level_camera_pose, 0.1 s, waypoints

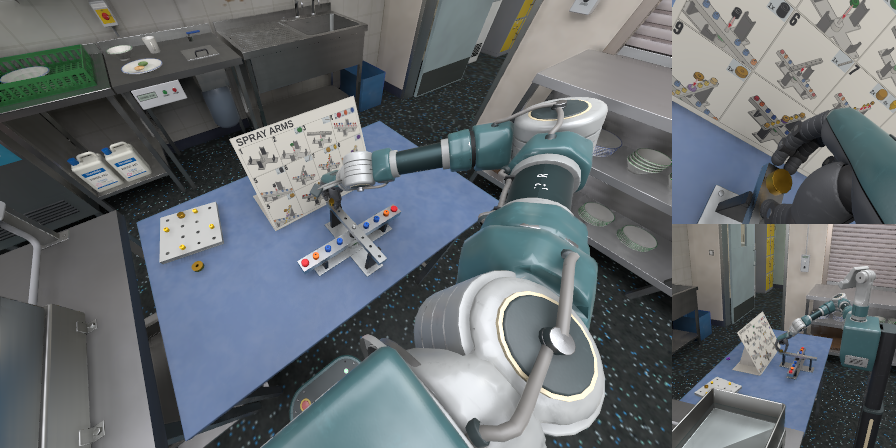R -13 536 470, 1 100 0, -51 1 86, 31, tips 15 24 125, 24 70 125, 6 69 126, -10 40 66, -21 39 59. Base. Head -35 54. Camera 650, 0 81 58, 100 0 0
R497634367501600500449501586031t500500500i500500500m500500500r500500500l500500500 B500500500 E500500

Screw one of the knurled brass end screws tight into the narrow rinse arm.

R497634368500600500434500575031r500501499l501500499 E503499
